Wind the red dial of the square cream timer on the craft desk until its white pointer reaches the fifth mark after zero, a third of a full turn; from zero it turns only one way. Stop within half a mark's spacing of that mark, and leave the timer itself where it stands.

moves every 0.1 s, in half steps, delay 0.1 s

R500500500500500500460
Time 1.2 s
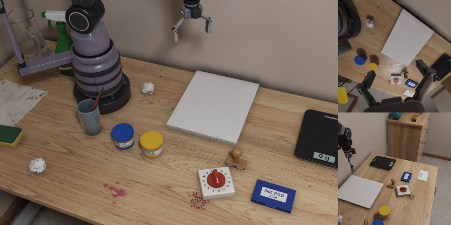C545 R508671502501600500592499538092

R501504484500502500460
R505512462500504500460
R510522431500506500460
R514530403500508500460
R517536390500510500464
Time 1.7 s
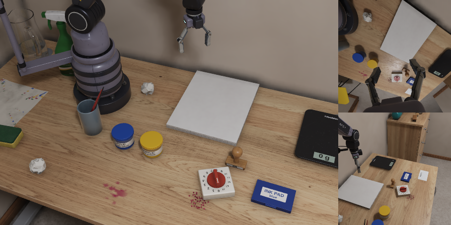C545 R510675488501600500594499534062

R515540388500510500500
R515542388500510500500
R515544388498510501500
R517548390498510501500
R516552392500510500500
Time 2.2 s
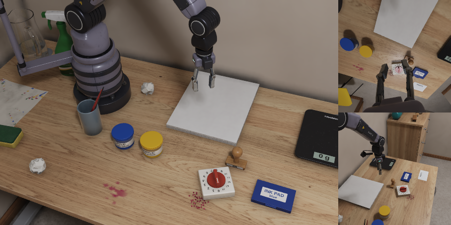C545 R515687457500600500597500525035

R516556395500510500500
R515562398497510500500
R514570403497508500500
R513578409500510500500
R512582425500510500500
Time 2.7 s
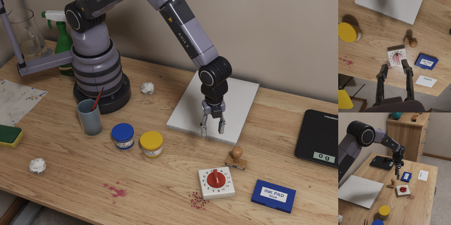C545 R520705430500600501599500516035

R509584444498508501500
R505576466497506500500
R503558483499506498500
R501534494
R500514497
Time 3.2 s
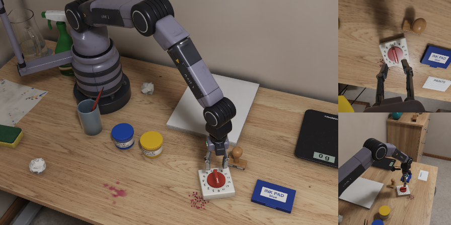C545 R521722421500600500599500510035

hold
hold
R501502502500500500495
R504516505
R505530506500500500493
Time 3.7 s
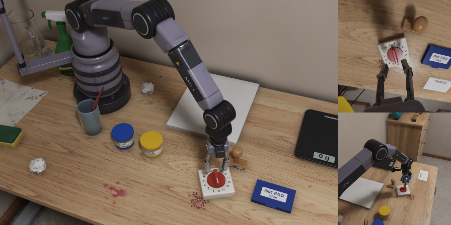C545 R521724422500600500599500510030

R504536505
R502538503500498500497
R501530502
R500522500500500500496
R500512500
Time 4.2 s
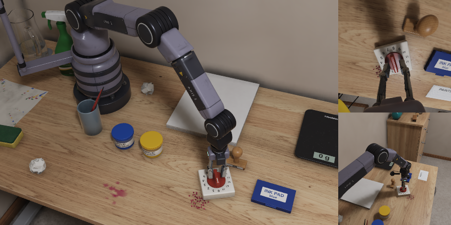C545 R522733422500600500599500511021

R500508500500500500486
hold
hold
hold
hold
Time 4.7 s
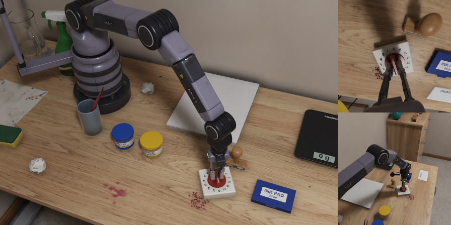C545 R522734422500600500599500511010

hold
R500500500
R500506500
R500510500500506500500
R498512501500532500500
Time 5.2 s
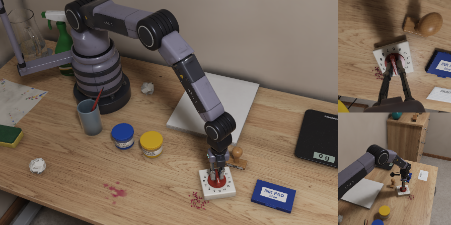C545 R522734422500600500600500509010

R498514501500562500500
R498516501498586501500
R498516501500602503500
R498516501500608500500
R498516501500608500500
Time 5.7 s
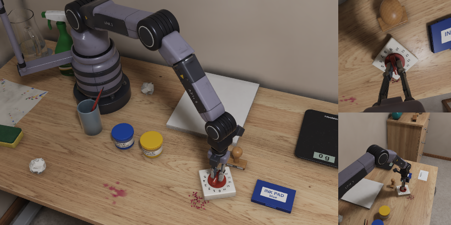C545 R522734422500600500577500436010

R497514502500608500500
R497514502500610500500
R497514502501610502500
R497514502501606502500
R497514502500590503500
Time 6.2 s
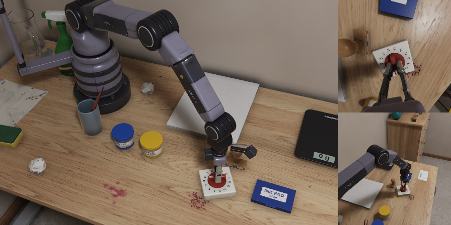C545 R522734422501600500488500401010

R498514504500570503500
R498508504501542502500
R498502504
R497500502
hold
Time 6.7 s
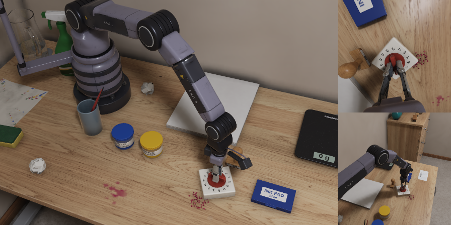C545 R522734422500600500456500410010

hold
hold
hold
hold
hold
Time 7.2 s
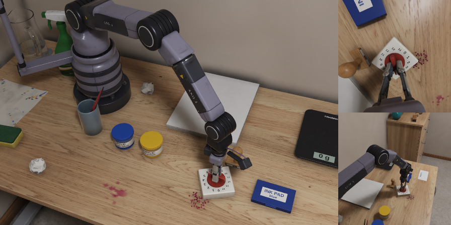C545 R522734422500600500456500410010

hold
hold
R500500500500500500505
R500498500
R500498500500500500510
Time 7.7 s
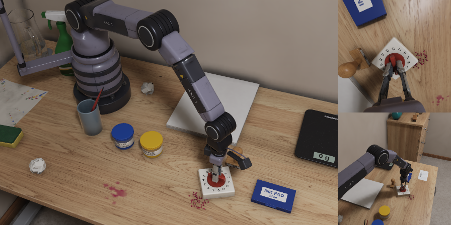C545 R522734422500600500456500410014

R500498500
R500496500500500500507
R500480500
R500460500500500500525
R500438500
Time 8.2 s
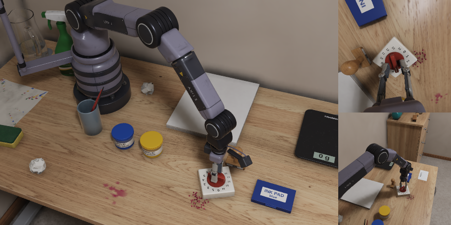C545 R522729422500600500456500410029

R500422500500500500540
R500416500500500500534
R500420500500500500540
R500438500500500500539
R500458500
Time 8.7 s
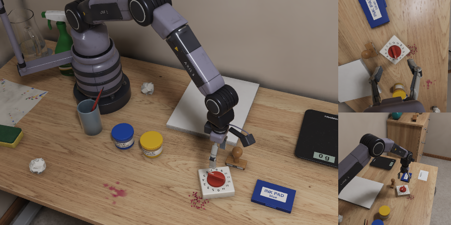C545 R522709422500600500456500410071

R500478500
hold
hold
hold
hold
hold
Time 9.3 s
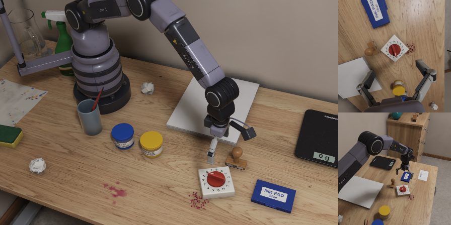C545 R522706422500600500456500410092

hold
hold
hold
hold
hold
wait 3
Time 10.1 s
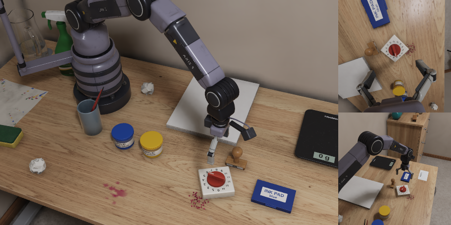C545 R522706422500600500456500410092

hold
hold
hold
hold
hold
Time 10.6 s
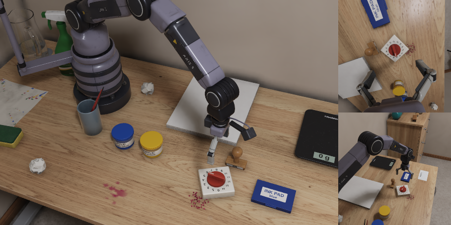C545 R522706422500600500456500410092

done
